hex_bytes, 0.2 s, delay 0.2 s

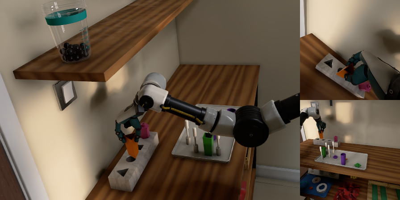R -152 608 904, -1 100 1, -96 -1 27, 25, tips 15 26 124, 24 68 126, 6 66 125, -10 43 56, -22 41 51. Base. Camera 758, -6 46 89, 99 14 0

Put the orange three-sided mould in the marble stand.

8D484A8687FB7F9847E39800800800800800800800800800800800800800800800800800800
